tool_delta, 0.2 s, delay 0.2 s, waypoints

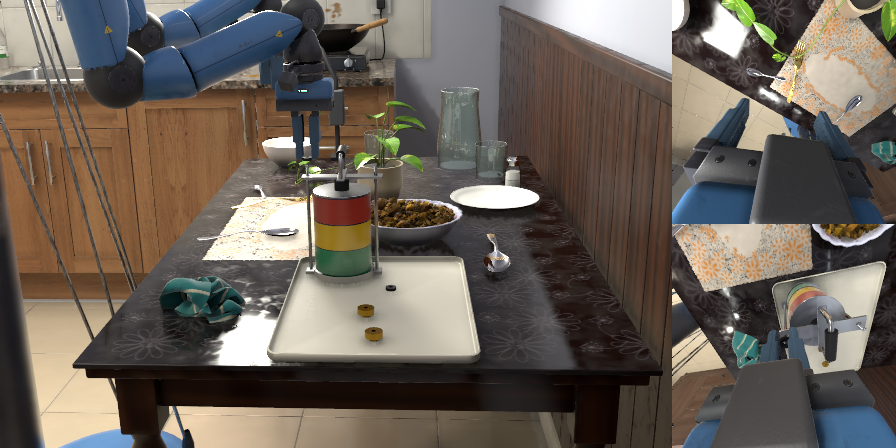R -58 301 1411, 0 100 0, 100 0 -8, 16. L -155 244 1921, 0 100 0, 32 0 -95, 94. Base. Camera 525, -1 29 96, 100 3 0

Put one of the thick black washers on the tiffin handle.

R496500504500500499484 L499500500 B499500500
